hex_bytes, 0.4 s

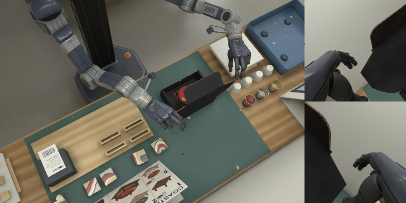R 121 1013 296, 54 75 -39, 61 -66 -44, 76, tips 15 2 124, 23 92 126, 6 92 125, -9 40 66, -21 39 59. L 384 1012 524, 9 73 -68, -10 69 72, 76, tips 15 -1 125, 23 -92 125, 6 -92 125, -10 -40 66, -21 -39 59. Base. Camera 1211, 3 93 36, 100 -3 0

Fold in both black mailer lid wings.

7FE8318248008008003608008008008008008008008008008008008008008008007655D49FE7B382983A35E800800800800800800800800800800800800800800800800800800
